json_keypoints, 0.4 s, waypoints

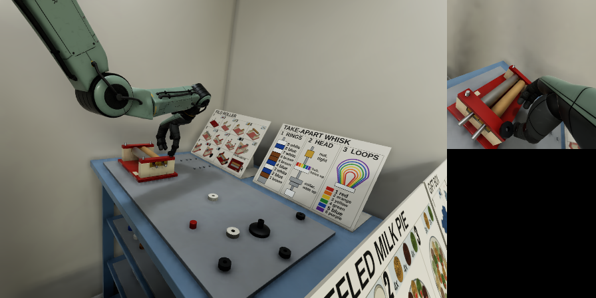R 586 245 116, -2 0 -100, -12 99 1, 43, tips 17 31 147, 31 93 150, 8 92 150, -13 48 79. Base. Camera 123 -541 370, 68 69 -25, 73 -68 13
{"arm": {"points": [587.8, 244.4, 235.8, 589.8, 213.7, 115.6, 582.1, 276.0, 116.0], "thumb": [16.6, 30.6, 147.3], "index": [30.6, 92.6, 149.9], "middle": [8.3, 92.4, 149.5], "ring": [-13.4, 48.2, 79.4]}, "base": [0.0, 0.0, 0.000]}

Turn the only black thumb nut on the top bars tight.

{"arm": {"points": [558.5, 232.0, 235.2, 561.3, 193.0, 114.9, 551.5, 272.2, 115.5], "thumb": [19.1, 13.2, 148.8], "index": [30.4, 92.7, 149.8], "middle": [8.3, 92.8, 149.3], "ring": [-13.4, 48.2, 78.7]}, "base": [0.2, 0.0, -0.002]}
